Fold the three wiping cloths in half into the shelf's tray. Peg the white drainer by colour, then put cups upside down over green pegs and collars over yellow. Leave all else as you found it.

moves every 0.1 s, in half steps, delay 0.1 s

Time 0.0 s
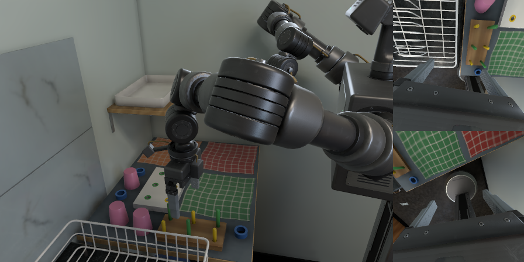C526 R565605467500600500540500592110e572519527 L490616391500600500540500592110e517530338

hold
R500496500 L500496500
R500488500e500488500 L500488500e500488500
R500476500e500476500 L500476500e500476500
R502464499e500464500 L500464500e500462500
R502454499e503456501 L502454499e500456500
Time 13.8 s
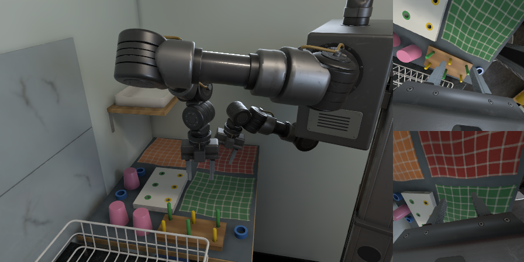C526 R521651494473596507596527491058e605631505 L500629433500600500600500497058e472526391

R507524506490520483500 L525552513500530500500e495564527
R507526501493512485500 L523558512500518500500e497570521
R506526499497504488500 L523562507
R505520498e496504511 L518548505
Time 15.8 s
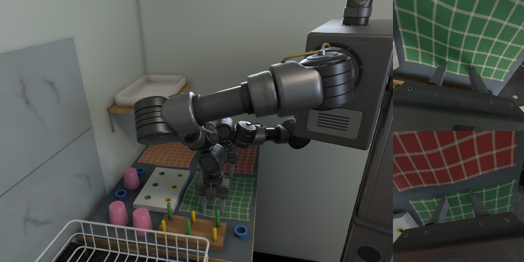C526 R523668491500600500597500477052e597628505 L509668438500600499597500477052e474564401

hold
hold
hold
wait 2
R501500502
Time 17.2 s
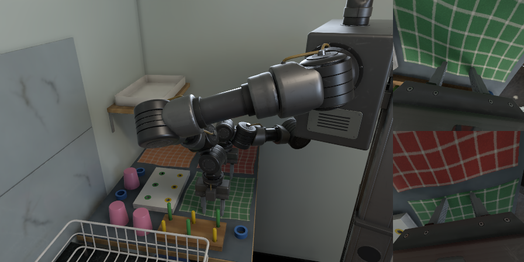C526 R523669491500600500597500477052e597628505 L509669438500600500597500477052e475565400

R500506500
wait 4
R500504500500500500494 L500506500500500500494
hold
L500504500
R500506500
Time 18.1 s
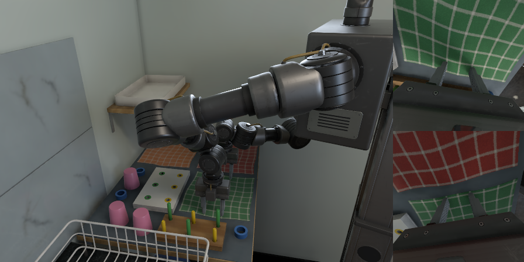C526 R523669491500600500597500477047e597628505 L509669438500600499597500477047e475565400

R498506501500500500496 L500504500500500500496
hold
R498506501500500500495 L498504501500500500495
hold
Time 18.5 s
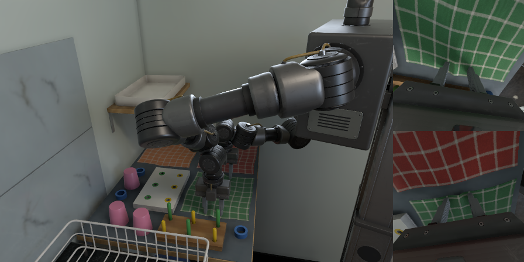C526 R523669491500600500597500477039e597628505 L510669438500600499597500477039e475566400

R500504500500500500495 L498506501500500500495
hold
R498506501500500500496 L500504500500500500496
hold
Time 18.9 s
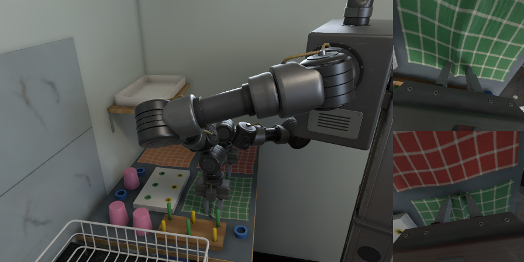C526 R523669491500600500597500477032e597628505 L509669438500600499597500477032e475566400

R498506501500500500494 L498504501500500500495
hold
R501504502500500500496 L498506501500500500495
hold
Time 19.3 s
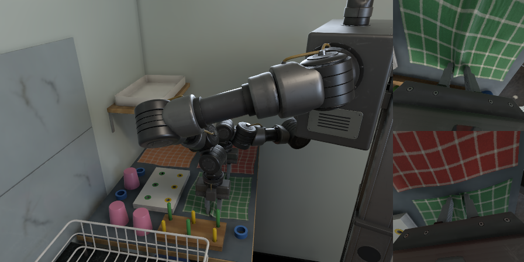C526 R523669491500600500597500477024e597628505 L509669438500600499597500477023e475566400

R500506500500500500495 L498504501500500500495
hold
R498506501500500500495 L500504500500500500495
hold
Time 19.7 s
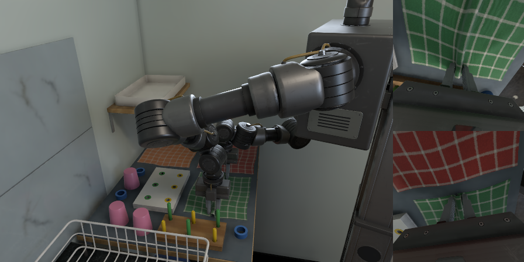C526 R523669491500600500597500477015e597628505 L509669438500600499597500477015e475566400

R498506501500500500496 L500506500500500500496
hold
R501506502500500500496 L498504501500500500496
hold
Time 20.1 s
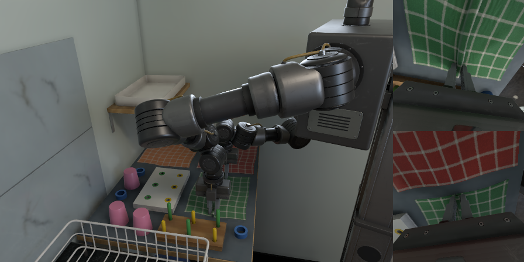C526 R523669491500600500597500477010e597628505 L510669438500600499597500477011e475566401

hold
hold
L497506499
hold
L497504499
hold
hold
hold
L498506501
hold
hold
L497504499
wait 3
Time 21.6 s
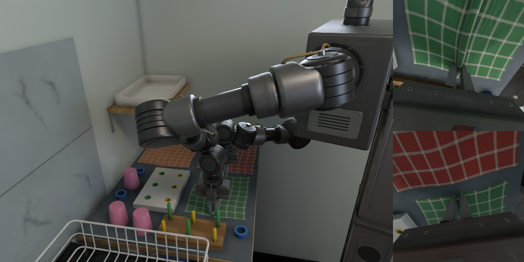C526 R523669491500600500597500477010e597628505 L510669438500600499597500477011e475566400

L498506501
hold
hold
L497504499
hold
hold
hold
L498506501
hold
hold
L497504499
R498508501
hold
R499506503
L498506501
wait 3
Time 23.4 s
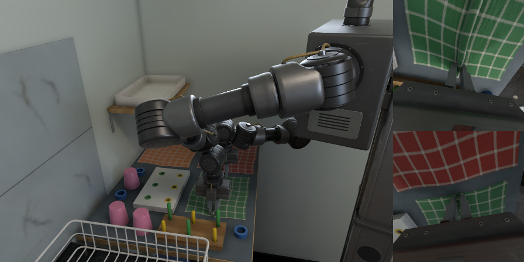C526 R523669491500600500597500477010e597628505 L510669438500600499597500477010e475566400

L497504499
hold
hold
hold
L497506499
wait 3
L497504499
hold
hold
L498506501
hold
hold
L497504499
hold
hold
R500506500500500500495 L497506499500500500495
hold
hold
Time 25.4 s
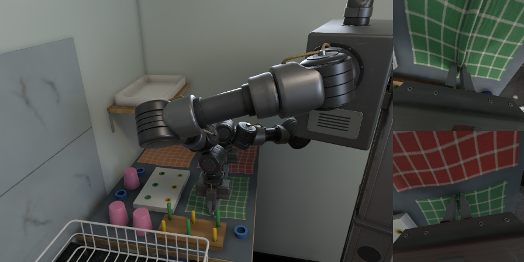C526 R523669491500600500597500477010e597628505 L510669438500600500597500477011e475566400

R499506503500500500495
R499506503500500500495 L498504501
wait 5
R500504500
R500494500e500488500 L497494499e501492497
R498478501e501472497 L497476499e501474497
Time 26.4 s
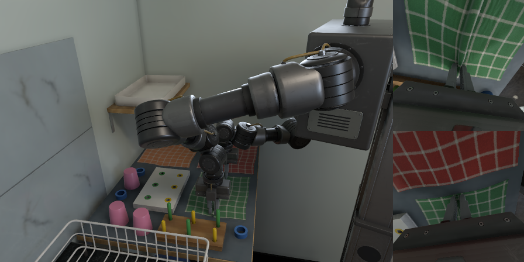C526 R523669491500600500597500477009e597628505 L510669438500600499597500477010e475566400

R498458501e499456498 L500458500e499458498
R502446499e498452501 L502446499e500448500
R503444501e497452503 L502444499e497448499
R501452502e498454501 L500450500e500452500
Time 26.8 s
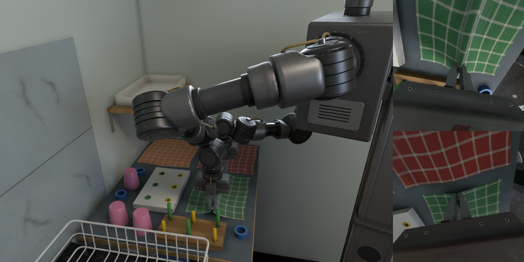C526 R523664491500600500597500477009e597621505 L509663438500600500597500477009e475559400

R501466502e502456495 L500466500e502462499
hold
hold
hold
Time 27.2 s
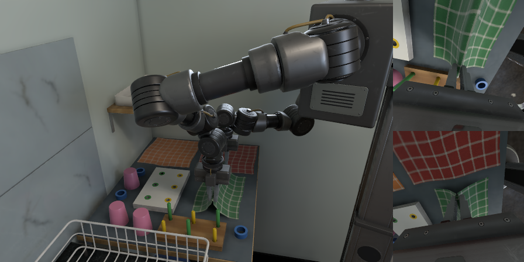C526 R523655491500600500597500477009e597613505 L509654438500600499597500477009e475551400

hold
hold
hold
R498496501 L500496500501500502500
R498490501502500504500 L499490503502500504500
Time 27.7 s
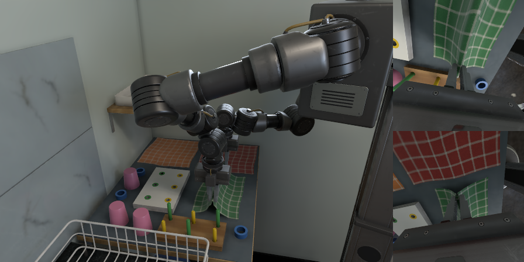C526 R523655491500600500597500477009e597613505 L509655438500600499597500477009e475551400

R497478503503500507500 L497478503501500508500
R496468506502500510500 L496468506502500510500
R493456510502500514500 L496458511505500515500
R490446511504500518500 L494448511505500520500
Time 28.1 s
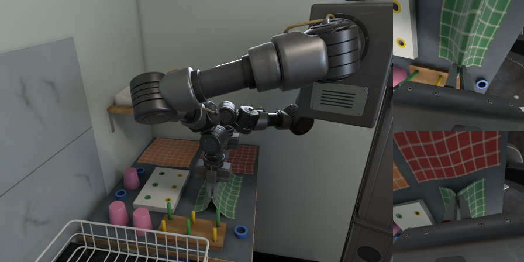C526 R523651492496600501597505477009e598613507 L509651439495600501597505477009e474549401

R487436515506500524500 L490436516504500524500
R485426520507500525500 L485426520505500526500e502442578
R479420527506500528500 L480420529506500528500e512426600
R474418534506500528500 L477418537507500530500e523404623
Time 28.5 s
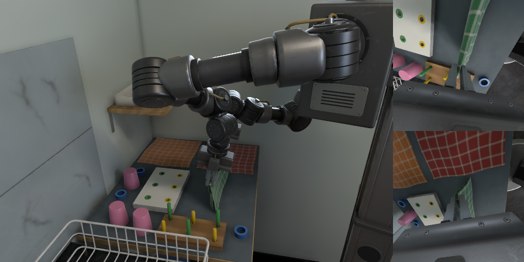C526 R520639494481598505595520477008e598612515 L507639441481598505595520477009e474541411

R468418541507500530500 L470418545506500532500e547390641
R465418549508500532500e488484551 L465418549506500532500e565380642
R462418552508500532500 L462418552506498532500e574388624
R462422552508500532500 L463420550507498530500e586390608
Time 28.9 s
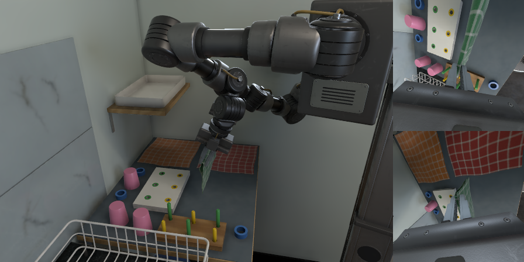C526 R514622502461592509589540479007e596608525 L501622450461591510589541479009e482521436

R458414552508500532500 L460414551507500530500e585402585
R462418548507500530500 L462418546507500530500e572422562
R466414546507500525500 L465416544506500528500
R466414542505500522500 L466414542504500524500
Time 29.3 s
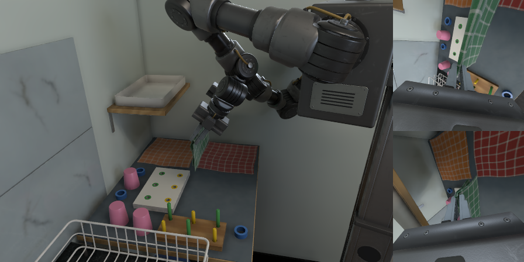C526 R507609511445582513580557481007e593606533 L494608459445582513580557481009e497502453

R469412538505500520500 L468412541504500518500e545418502
R470412536504500518500 L471412537503500516500e548408496
R472408535505500515500 L474408534503500516500e545412488
R475408536505500515500 L476408533505500515500e535426480
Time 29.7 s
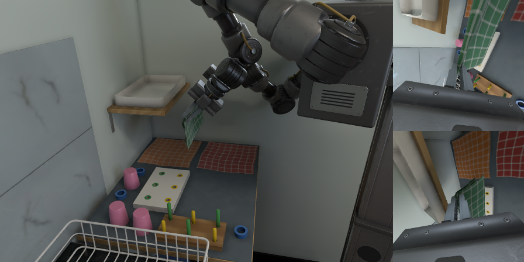C526 R501591519433573516571569483007e587601536 L488591467433572516571569483009e507486455

R473410537506500517500 L472410535505500515500e528434474
R471414537503500516500 L469414538505500515500
R467420539503502512500 L465420540503500512500
R466426542503502507500 L464426543503502507500
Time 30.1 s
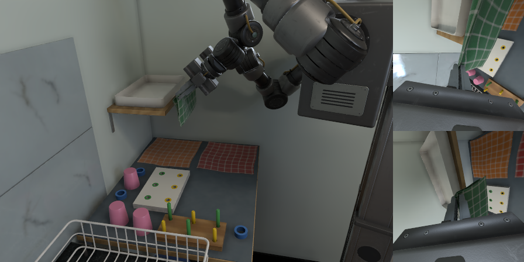C526 R495571528425563518562577486007e579596537 L482571475425563518562577486003e513472450

R463432545504504505500 L463432543
R460438547 L460438547503504503500
R455444551503504503500 L454444549504504505500
R450452554503504503500 L450452554
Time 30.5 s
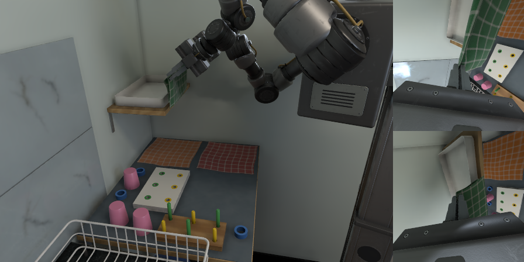C526 R489559535423560520559580486003e570588536 L476559482423561519559579486003e512465441

R447466553504504500500 L447464553503504501500
R445476553503504497500 L444478552503504497500
R444488550502506495500 L442488551504504494500
R441494549504506494500 L439496550504506494500e455536483
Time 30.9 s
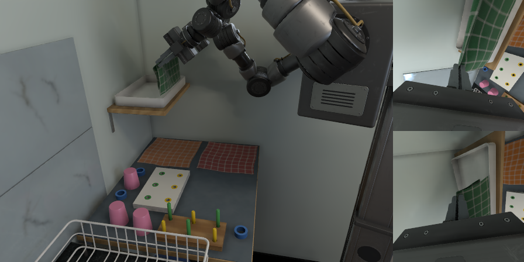C526 R479551545423560522558580486003e562580533 L466550493423560522558580486003e507465437

R440502547504506494500 L439502545504506494500e450546486
R439504545504504494500 L440506543502506495500
R443506539502504495500 L442510537502504495500
R447508533503504497500 L446510531502504495500
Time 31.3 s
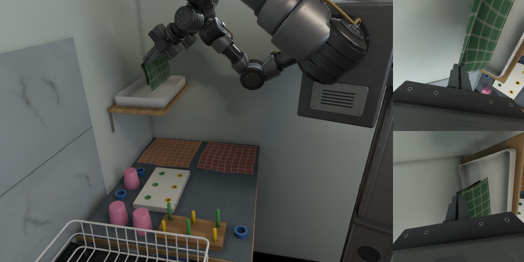C526 R467550555427563526562577485003e555571531 L454549502426562526561578486003e499473434

R449510528503504497500 L448512526502504495500e472538497
R451512522503504497500 L450514521e469544494
R448512517502504495500 L448518517502502495500
R449516514 L449518512502502495500
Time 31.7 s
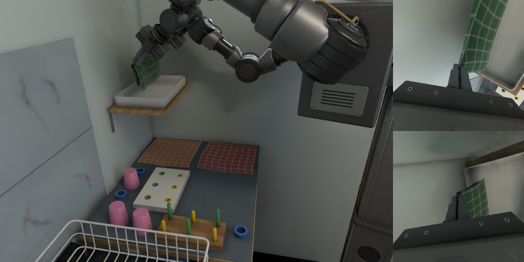C526 R455552562430566528564575485003e550563528 L442551509430565528564575485003e494480434

R457514511501502497500 L456516509
R467512509501502497500 L467516509501502497500
R479506507 L479510507
R487504506 L488506503
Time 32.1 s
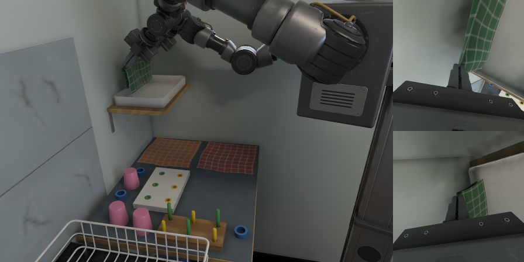C526 R446554564432567530566573485003e546555526 L433554511432567530566574485003e491486434

L496502500
hold
hold
hold
